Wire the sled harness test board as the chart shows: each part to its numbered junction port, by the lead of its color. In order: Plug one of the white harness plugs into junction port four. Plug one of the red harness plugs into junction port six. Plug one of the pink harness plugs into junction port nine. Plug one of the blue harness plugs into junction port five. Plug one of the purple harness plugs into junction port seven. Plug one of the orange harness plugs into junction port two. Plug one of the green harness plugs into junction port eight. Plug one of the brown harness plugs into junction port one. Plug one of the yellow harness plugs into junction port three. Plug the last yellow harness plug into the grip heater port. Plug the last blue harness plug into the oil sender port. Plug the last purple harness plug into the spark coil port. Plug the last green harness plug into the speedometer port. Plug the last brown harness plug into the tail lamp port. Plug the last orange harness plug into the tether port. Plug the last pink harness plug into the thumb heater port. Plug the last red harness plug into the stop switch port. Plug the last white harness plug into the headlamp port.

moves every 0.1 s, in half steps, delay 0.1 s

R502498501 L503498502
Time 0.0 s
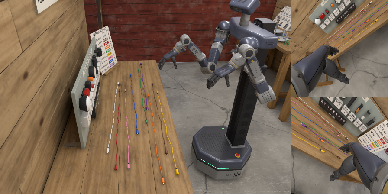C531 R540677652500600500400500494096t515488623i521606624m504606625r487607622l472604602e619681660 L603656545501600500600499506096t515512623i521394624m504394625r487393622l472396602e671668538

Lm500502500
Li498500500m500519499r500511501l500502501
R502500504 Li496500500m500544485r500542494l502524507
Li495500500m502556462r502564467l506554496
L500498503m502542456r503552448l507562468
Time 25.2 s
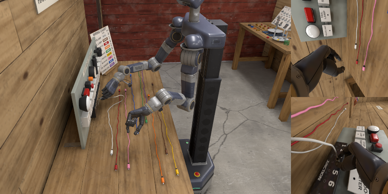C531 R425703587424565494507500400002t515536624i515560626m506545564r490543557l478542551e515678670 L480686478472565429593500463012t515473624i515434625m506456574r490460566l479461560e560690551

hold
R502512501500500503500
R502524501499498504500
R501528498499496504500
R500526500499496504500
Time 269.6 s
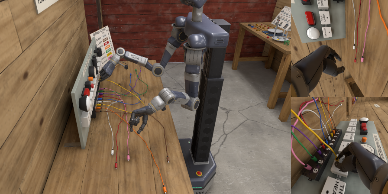C531 R418685619426567494508500400004t517533624i516559625m507545563r490543556l478542551e520678646 L484686481471564429593500462012t515473625i515434625m506456575r490460566l479460559e567690552

Rt500498500
hold
Ri500502500m500499505r500499502l500498504
Rt499500500m500499504r500498506l500499503
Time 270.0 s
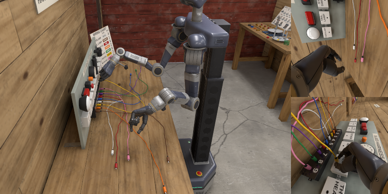C531 R418685619426567494508500400007t516531624i515561625m507545563r490543556l478542551e520678646 L484686481471564429593500462012t515473625i515434626m506456575r490460566l479460559e567690552

Ri500502500m499499508r500499504l501498506
Rr500499503
Rr500500502l500500503
Rm500500502l500500502
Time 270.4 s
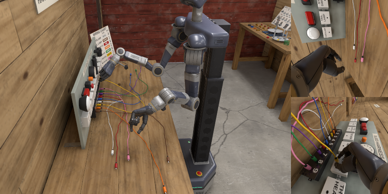C531 R418685619426567494508500400007t516531624i516563625m506543571r490541561l479539557e521678646 L484686481471564429593500462012t515473625i515434625m506456575r490460566l479460559e567690552

R503500502m500500502r500500502l500500502
R508504503499500504500m500500502r500500502
R511508505497500508500m500500502r500500502
R509506504498500506500r500500502l501500501
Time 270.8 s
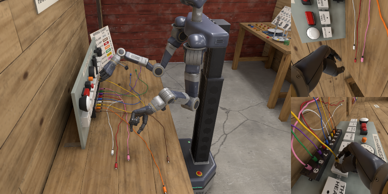C531 R419686620424565494508500400007t516531624i516563625m506543573r490541564l478539559e523679647 L484686481471564429593500462012t515473625i515434625m506456575r490460566l479460559e567690552

hold
hold
Rt499503500i500496500r500499501
Rt499504500i500495500
Ri500495500
